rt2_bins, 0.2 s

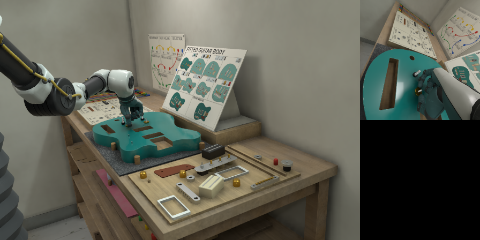R 647 -223 893, 0 0 -100, 98 17 0, 5, tips 10 34 107, 24 62 109, 7 45 75, -10 41 67, -21 40 60. Base. Camera -462 -683 1272, 93 22 -30, 21 -98 -7

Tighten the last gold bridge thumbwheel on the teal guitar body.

0 128 128 128 128 128 128 255 130 128 128 126 129 128 128 128 128 128 128 128 128 128 128 128 128 128
